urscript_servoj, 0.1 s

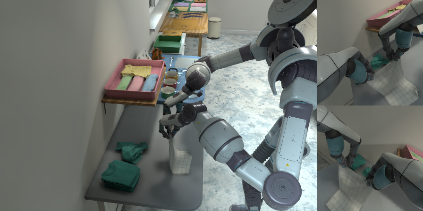R joints 70 26 -72 122 28 -86 72, 571 122 1015, 3 17 -98, 97 23 7, 0, tips 19 47 154, 30 62 155, 5 61 155. L joints 32 60 -25 130 48 -67 40, 568 238 1013, 3 -17 -98, -97 22 -6, 0, tips 20 -49 154, 31 -63 155, 6 -62 154. Torso joints 537. Base. Camera 456 1285 1892, 13 -82 -56, -99 -15 -1
servoj([1.2136, 0.4481, -1.2499, 2.1280, 0.4802, -1.4947, 1.2600]) # right
rq_move(255) # right
set_thumb([0.019, 0.047, 0.154]) # right
set_index([0.030, 0.062, 0.155]) # right
set_middle([0.005, 0.061, 0.155]) # right
servoj([0.5661, 1.0497, -0.4362, 2.2662, 0.8419, -1.1667, 0.6907]) # left
rq_move(255) # left
set_thumb([0.020, -0.049, 0.154]) # left
set_index([0.031, -0.063, 0.155]) # left
set_middle([0.006, -0.062, 0.154]) # left
set_torso([0.537])
set_base([0.000, 0.000, 0.0000])

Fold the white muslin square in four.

servoj([1.1965, 0.4592, -1.2660, 2.1108, 0.4206, -1.4420, 1.2461]) # right
set_thumb([0.026, 0.081, 0.139]) # right
set_index([0.028, 0.040, 0.145]) # right
set_middle([0.007, 0.050, 0.149]) # right
servoj([0.5379, 1.0356, -0.4402, 2.2424, 0.7928, -1.1013, 0.6686]) # left
set_thumb([0.025, -0.082, 0.139]) # left
set_index([0.028, -0.039, 0.144]) # left
set_middle([0.007, -0.053, 0.149]) # left
set_base([0.000, 0.000, -0.0001])
